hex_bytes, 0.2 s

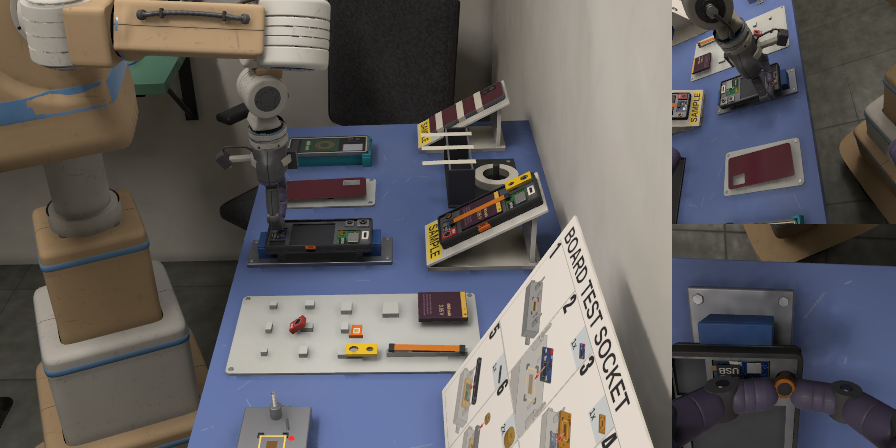R -138 756 1280, 3 100 2, 6 -2 100, 5, tips 0 -11 130, 0 11 130. L -236 499 1538, 17 67 -73, -93 35 11, 126, tips 0 75 146, 0 -74 147. Base. Camera 800, -3 51 86, 100 6 0

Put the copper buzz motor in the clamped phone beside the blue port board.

8047F981C8007F07FFFFF8008008008008008008047FF804800800800000800800800800800800800800800
